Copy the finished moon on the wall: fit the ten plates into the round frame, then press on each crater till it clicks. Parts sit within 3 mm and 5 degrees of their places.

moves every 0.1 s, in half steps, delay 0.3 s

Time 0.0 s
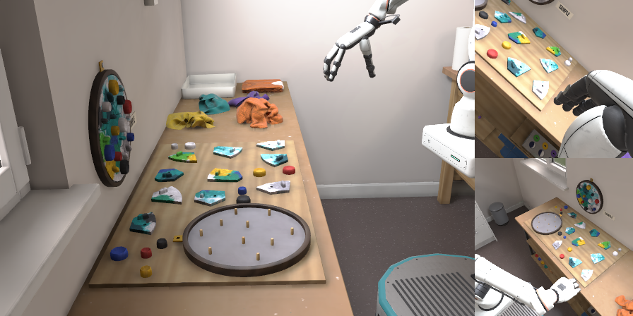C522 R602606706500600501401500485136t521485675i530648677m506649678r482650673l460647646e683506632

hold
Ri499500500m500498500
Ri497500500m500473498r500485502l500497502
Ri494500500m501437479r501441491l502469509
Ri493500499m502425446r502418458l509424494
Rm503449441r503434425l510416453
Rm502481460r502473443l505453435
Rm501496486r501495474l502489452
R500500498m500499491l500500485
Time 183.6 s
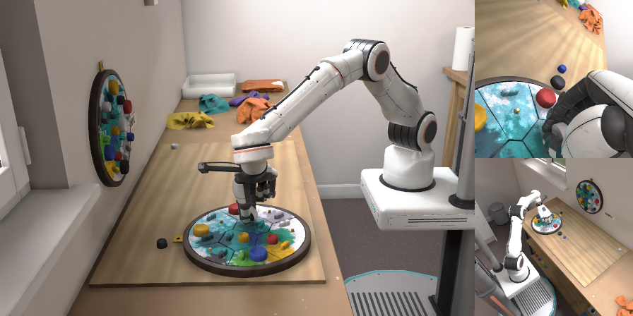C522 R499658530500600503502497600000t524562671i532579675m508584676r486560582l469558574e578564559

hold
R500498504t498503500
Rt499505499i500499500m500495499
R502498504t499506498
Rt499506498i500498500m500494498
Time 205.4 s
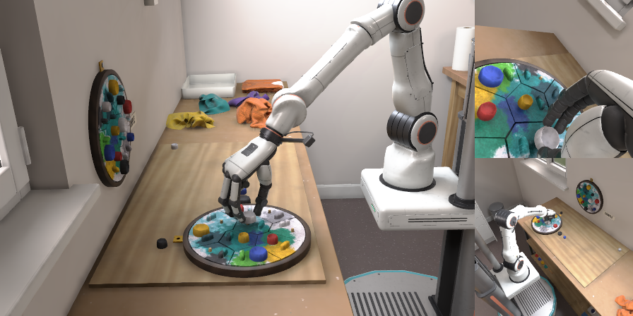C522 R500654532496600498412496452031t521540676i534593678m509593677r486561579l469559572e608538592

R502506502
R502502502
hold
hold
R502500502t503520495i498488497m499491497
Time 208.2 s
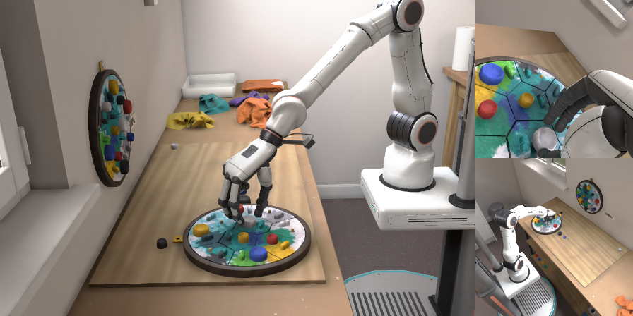C522 R499654532496600498412495452041t522536676i534598678m509598678r486560581l469558573e608538593

R449496622502522500500r500500503l500500502
R450500626502524500500r500500503l500500502
R448500626502524500500
R448500626502522500500r500499502l501499502
R448500624502522502500
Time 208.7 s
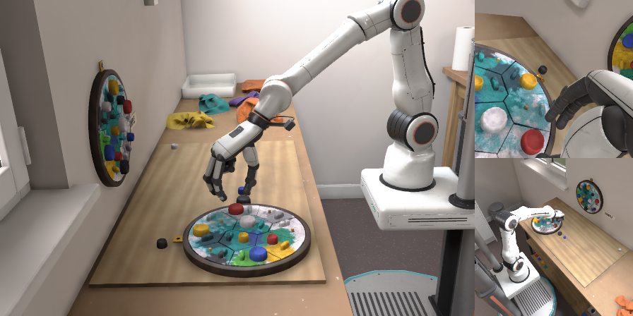C522 R489649556496600498406496466051t521530676i534603678m509603678r486559591l469557582e609538597

R450500626502524502500
R450500626502524502500
R448500628502524502500
R448500628504524502500
R448500626504524502500
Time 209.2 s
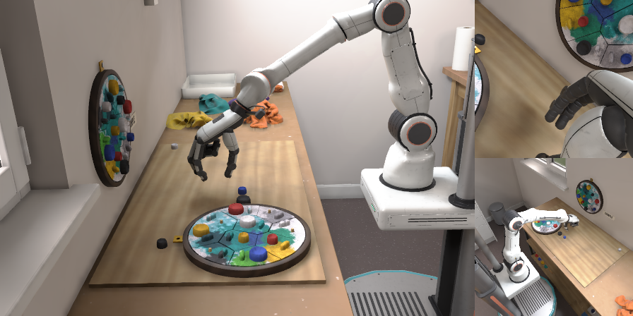C522 R475649590496600498401496487051t521530676i534603678m509603678r486557594l470555584e601540601

R448500624502524502500
R450500624502522502500
R450500626504522502500
R450500624504524502500
R447500623502524502500
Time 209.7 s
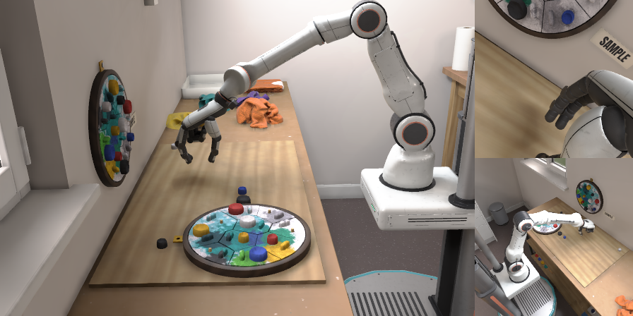C522 R460649624496600499400497509051t521530676i534603678m509603678r486557594l470555584e589545609

R447500623502524502500
R449500622502522502500
R449498620504522502500
R449502618504522502500
R451512612502522502500
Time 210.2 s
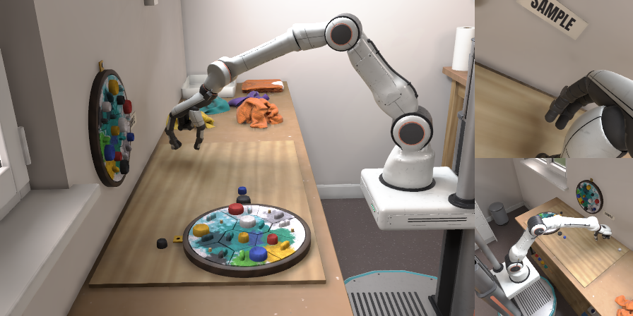C522 R446649657497600500404497529051t521530676i534603678m509603678r486557594l470555584e574555620

R458522604502520504500
R468530579504516504500
R478532552504510504500
R486524525502506502500
R493510511
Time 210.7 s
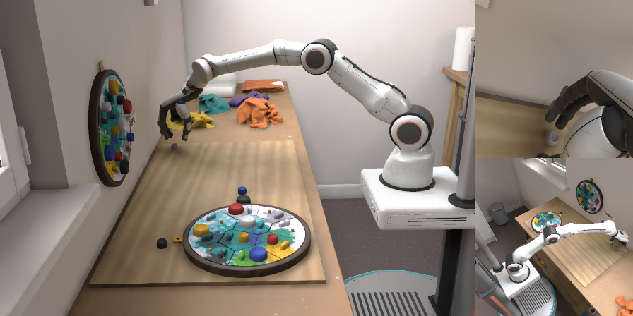C522 R433652688498600500412498547051t521530676i534603678m509603678r486557594l470555584e559576633

hold
hold
R502498498502500502500
hold
hold
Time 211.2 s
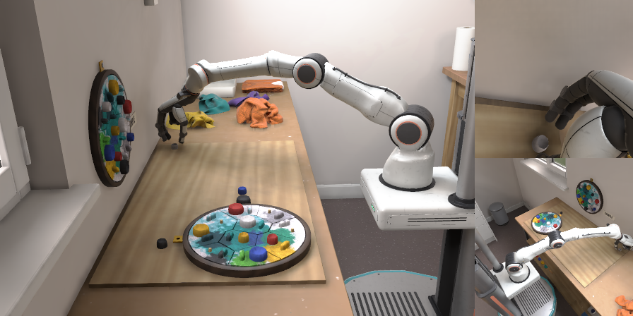C522 R430657696497600501415497552051t521530676i534603678m509603678r486557594l470555584e555586637

hold
hold
R502498498
R502498496
hold
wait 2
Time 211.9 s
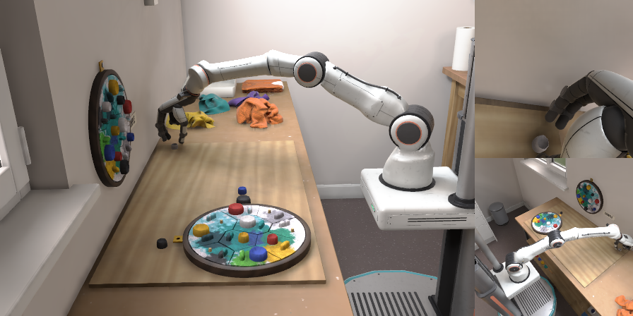C522 R430657696496600502415496552051t521530676i534603678m509603678r486557594l470555584e555585637

R502508498t500505500i500496500m500495500
R502520496
R502526496t500504500i500496500m500495500
R502522498t500503500i500496500m500495500
R502514498t500503500i500496500
R500506498t500504500i500496500m500495500
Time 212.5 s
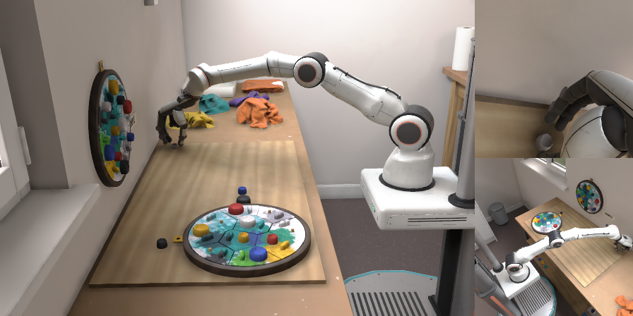C522 R429660695496600502415496552043t522534676i534599678m509598678r486557594l470555584e555585636

Rt500504500i500496500m500495500
Rt500504500i500496500m500495500
Rt500505500i500496500m500495500
Rt500506500i500496500m500495500
Rt500507499i500496500m500495500
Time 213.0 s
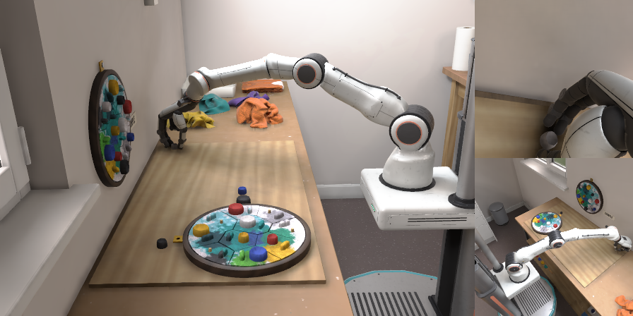C522 R429663695497600502415496552033t521537677i534593678m509591678r486557594l470555584e555586636

R502502500t500508499i500496500m500495500
Rt500507499i500496500m500495500
Rt500501500i500496500m500501500
Ri500496500m500501499
Ri500495500
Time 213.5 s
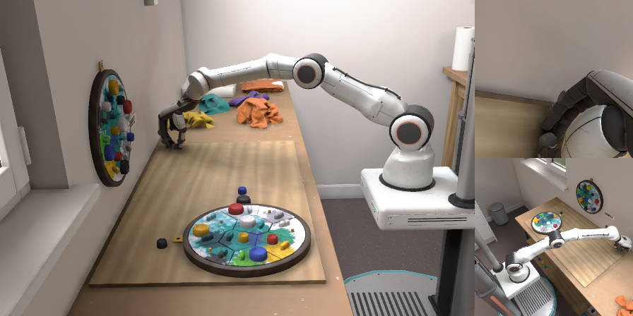C522 R429663695497600501415496552022t521541677i534586678m509583678r486557594l470555584e555586636

R502500500i500495500
R502496500i500498500
R502490498t501510498i499498499m500498499r500500499l500500499
R503472490500498500500t501516496i499496498m500495498r500500496l501500496
R506454477500494500500t501512497i499496498
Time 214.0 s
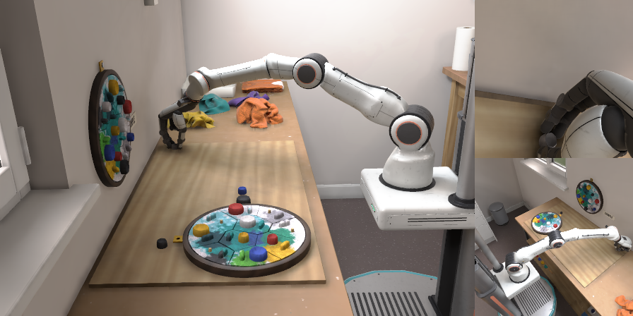C522 R429663695497600501415496552020t521541677i534580678m509584678r486557594l470555584e555586636

R514438449502486500500t501510497i499494498r500500496l501501496
R522436420500480500500t501511497m499494498r500500496l501501496
R526454396500476500500t501512497r500500496
R531482383500472498500t501514496i498493497m499493497r500501496l500501497
R530498375498470498500t502515496i498492497m500492497r499501496l500501497
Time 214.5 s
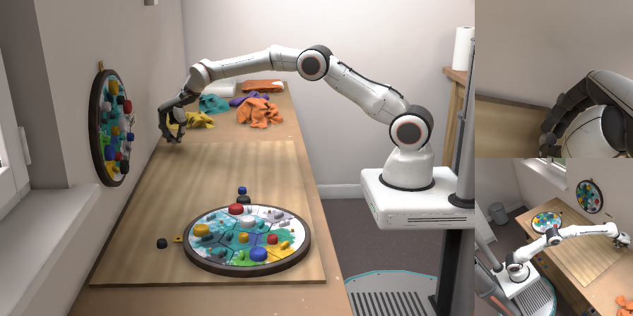C522 R431653687496600502411496546016t521545676i534581678m509584677r486557589l470556580e558579634

R530498375498468500500t502516495r499501496l500501497
R532498377498468498500m500492497r499501496l500501497
R534500373498468498500l500501498
R532498375498470498500t501516496r500502498l500501499
R532498375498468498500
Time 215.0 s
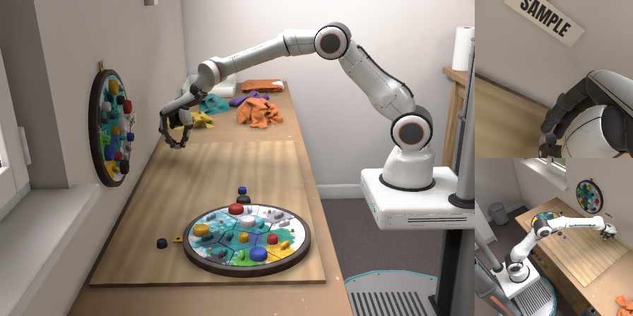C522 R439649655495600502402495520015t521546676i534580677m509583678r486558582l470558574e569561622

R530498375496468498500
R530500373496468498500m500491496r499502499
R532500373496468498500
R532500375498470498500
R530498375498470498500
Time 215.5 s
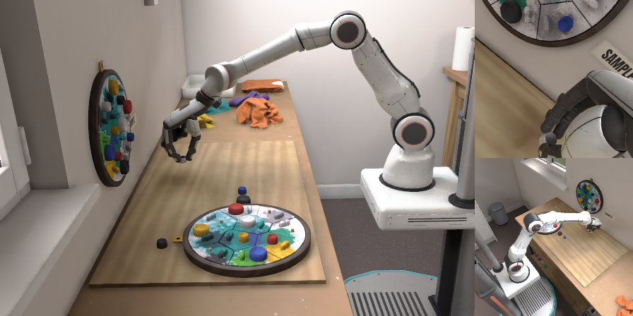C522 R447649621496600501400496491014t521546676i534580678m509584678r486560580l469559573e577552612

R530498375498468498500
R530498375496468498500
R532498373496468498500
R532498375496468500500
R530498375498468500500
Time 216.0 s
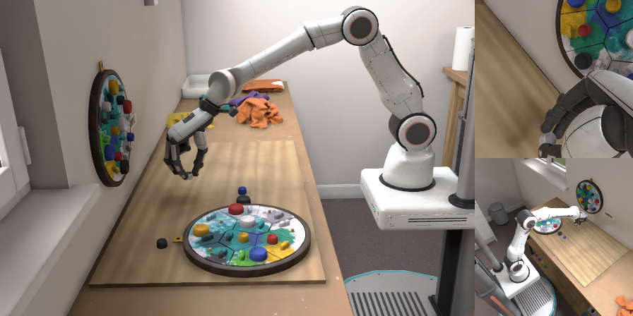C522 R455649588496600500407496463015t521546676i534580677m509583677r485561580l469559573e582548603

R530498375498470500500
R530500375498470498500
R530498375496468498500
R530498375496468498500
R530498377498470500500
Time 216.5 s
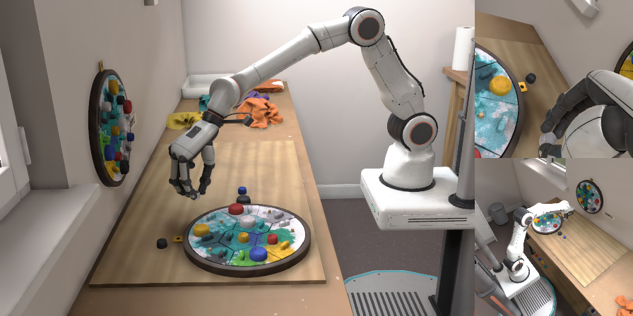C522 R464649553496600499422497438015t521546676i534580677m509583677r485561580l469559573e583547595

R530500375498470500500
R532500375496468500500
R529504383496470500500
R523510408496478500500
R515514439498486498500
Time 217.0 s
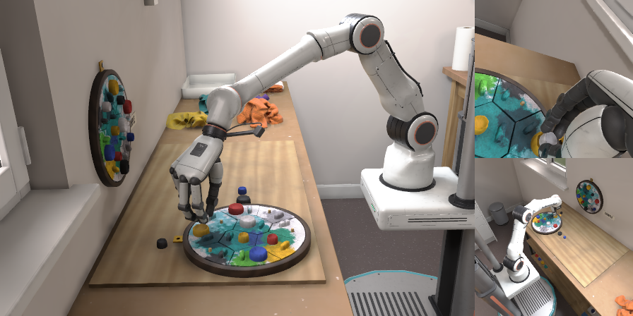C522 R472649519497600498443497418015t521546676i534580677m509583677r485561580l469559573e580551585

R508512469498492498500
R503506490496496500500
R502502500
hold
hold
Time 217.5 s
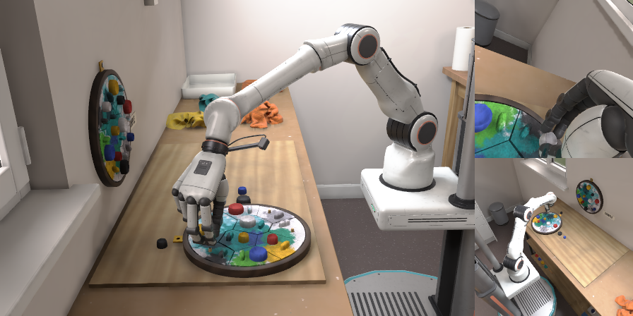C522 R477652501498600498457497410015t521546676i534580677m509583677r485561580l469559573e575556577

hold
hold
hold
R502498504
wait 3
R500502500
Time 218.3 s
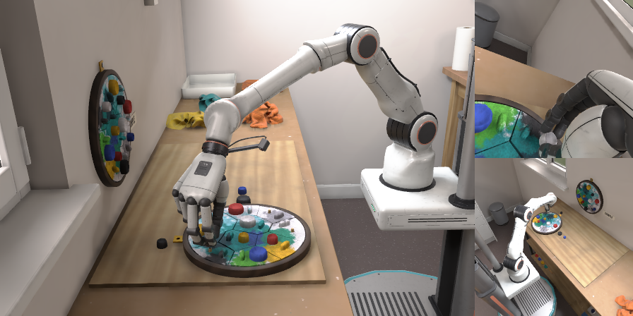C522 R477653501498600496457496410015t521546676i534580677m509583677r485561580l469559573e575556577

R498504500
R500508500
R502508502
R502508502
R500506502
R502506502
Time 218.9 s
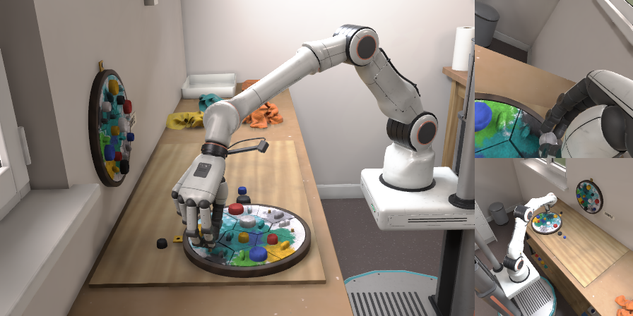C522 R476654501498600496457496410015t521546676i534580677m509583677r485561580l469559573e575557577

R502506502
hold
hold
hold
Rm499490496
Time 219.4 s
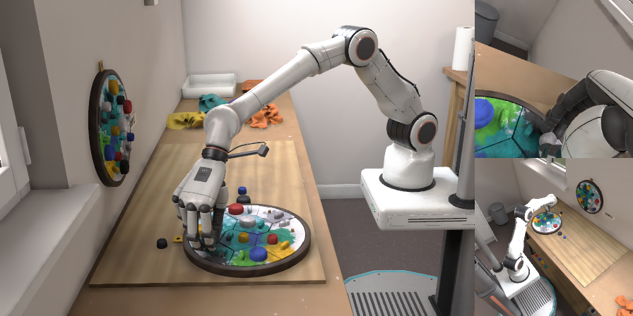C522 R476657501498600496457496410015t521546676i534580677m509583677r485561580l469559573e574558577

Rt501519494i498491497m499488494
R502500502t503530489i497486495m499484492
R502502502t503532488i497485494m499483491
R502508502t503533488i497484494m499482491
R502516502
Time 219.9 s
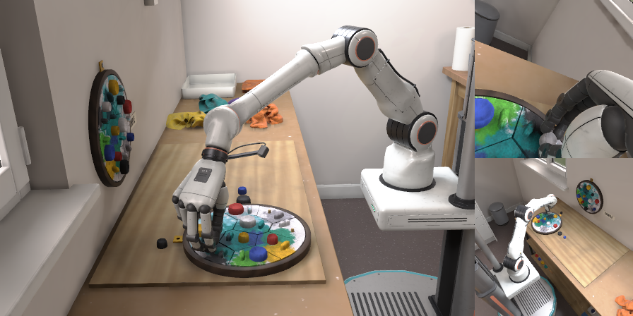C522 R476657501498600496457496410014t521546676i534579677m509583677r485561580l469559573e574558577

R502522502i497486494
R502528502
Rt504535487i496486494m499485493
R502524504
R502512504
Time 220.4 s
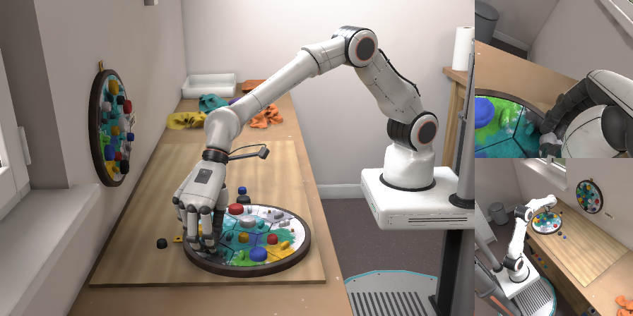C522 R476658501498600496457495410013t521546676i534577677m509583677r485561580l469559573e574558576

R500502502
R500500502
hold
hold
R500500502t502518495i498492498m500492497
R500498502t500499500i500499500m500499500
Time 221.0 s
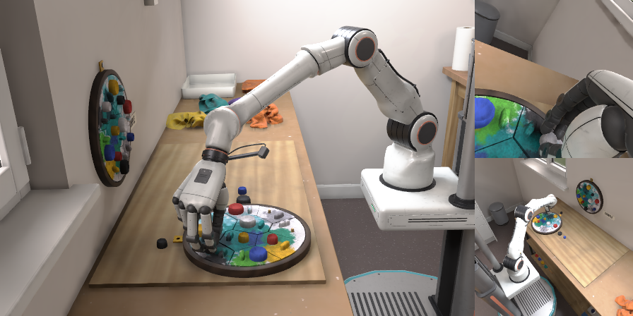C522 R476657501498600496457496410013t521547676i534579678m508583677r485561580l469559573e574558576

Ri500501500m500501500
R502496502t500499499i500501499m500502499
R502492504t500499499i500502499m500502499
R500484502t500498500i500502500m500503500
R496472504t500493500i500512500m500509500r500497504l501498503
R485462511500496500500t500495501i500513501m500508501r501496505l501496505
R454464528500490500500r500498508l501498507
R423476542500486500500m501502500r500499505l501499504
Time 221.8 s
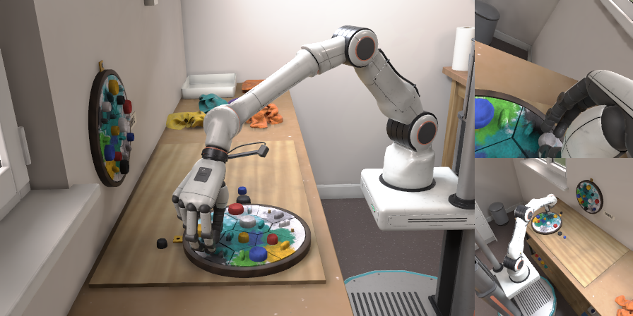C522 R476656501498600496457496410020t521543676i534582677m508586677r485561580l469559573e574557577

R410490549500484500500m501501500r500500503l501500502
R413498547500484500500r500500503l501500502
R423506544500486500500r500500503l500500502
R431516540498488500500r500500503l500500503
R448526530498492500500r500500503
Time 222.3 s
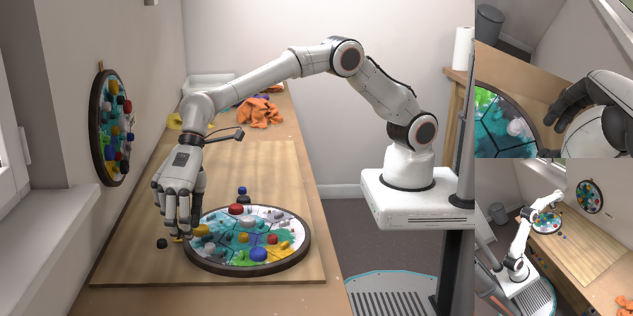C522 R461649508498600497466496406035t521538677i534594678m509595678r486557588l470556580e564566578

R466534523500494500500l501500502
R483526511
R494514504r500500501
R500502502
hold
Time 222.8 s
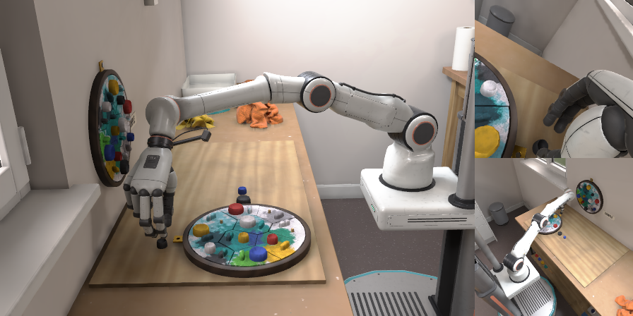C522 R445654517499600496476496403035t521538677i534594678m509595678r486557593l469555584e548590580

hold
hold
R504508500t500503500i500498500m500498500
R506520500500500502500t500507500i500495500m500495500
R506526500i500495500m500495500
R504524500t500506500i500494500m500495500
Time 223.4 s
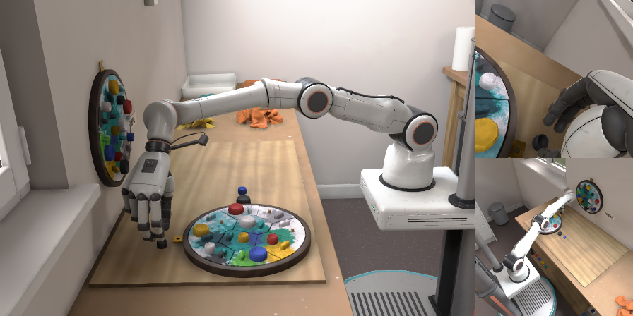C522 R443657518499600497476496403035t521538677i534594678m509595678r486557594l470555584e547592580

R502516502t500505500i500495500m500495500
R502506502t500505500i500494500m500495500
Rt500500499i500494500m500500499
R502500502t500500499i500494499m500500499
Rt500507498i499498499m500496499
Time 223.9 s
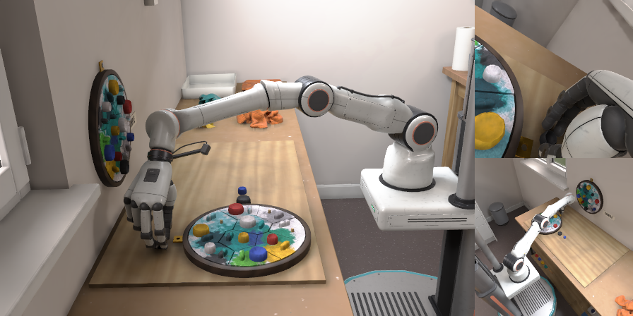C522 R444663517499600497476497403020t521546677i534587678m509588678r486557594l470555584e547591580

Rt501514497i498497499m500493499r500500496l500501497
Rt502520495i498494498m499491498l501500496
Rt502520494i498492497m499491496r500500496l501501496
Ri499491497m499490496r500500496l501501496
Rr500500496
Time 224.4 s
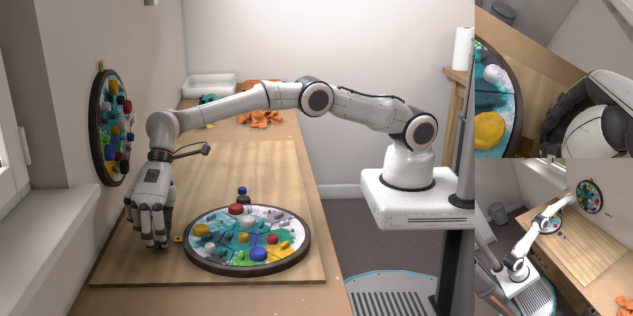C522 R444663517498600497476496403016t521547677i534583678m509587678r486557593l470556583e547591580

Rr500501496l500501497
R502494502t501518495r500501496l500501497
R502486502
R506468504498498500500r499501496l500501497
R515448507
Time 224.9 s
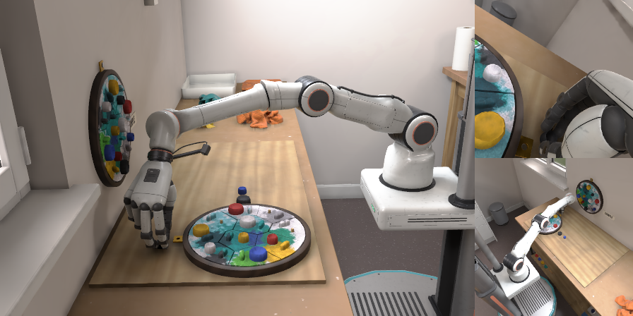C522 R444663517498600497476497403014t522549677i534583678m508586678r486557586l470557577e547591580

R540440519500494500500
R567444533500490500500r500502498l500501499
R584462542500486500500
R594482547500484498500
R602498548502484498500
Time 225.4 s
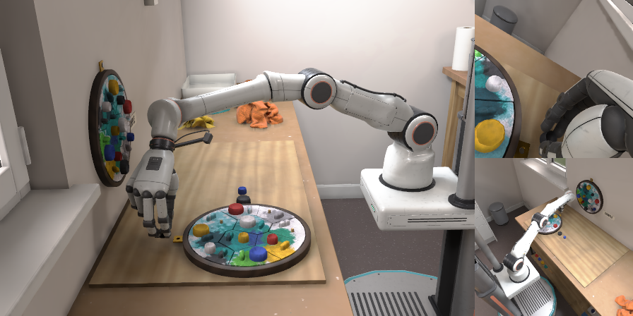C522 R448654519498600496479496402014t522549677i534583678m508586678r486559581l469559573e550583581

R604502552502484498500
R592508545502486496500
R565516533502488496500
R537516517
R515510507
